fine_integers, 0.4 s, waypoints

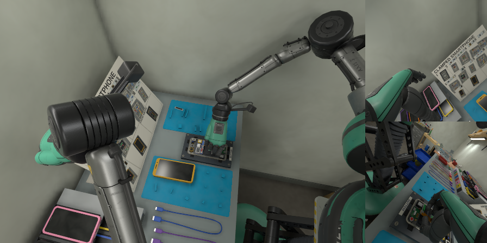R 377 -252 884, -1 3 -100, -15 99 3, 5, tips 17 32 107, 18 62 108, 7 43 74, -10 40 66, -21 39 59. L 603 40 1253, 0 0 -100, -100 0 0, 96, tips 15 12 123, 21 -106 124, 4 -106 125, -13 -107 122, -28 -104 102. Base. Camera 377 126 1617, 20 -51 -84, -94 -35 -1
37656,-25219,88424,2385,-31290,-411,537,1688,3226,10690,1781,6181,10808,662,4345,7367,-985,3975,6558,-2135,3908,5943,60341,4011,125345,22190,-22194,-45,9600,1512,1203,12308,2107,-10567,12423,400,-10621,12530,-1251,-10689,12155,-2806,-10441,10220,0,0,0

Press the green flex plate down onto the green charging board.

36981,-25425,89289,2369,-31335,-102,513,1743,3177,10657,1756,6195,10812,654,4340,7331,-986,3974,6562,-2112,3910,5954,60323,3972,125325,22193,-22199,-48,9600,1512,1203,12308,2107,-10567,12423,400,-10621,12529,-1251,-10689,12155,-2806,-10441,10219,-6,-22,0
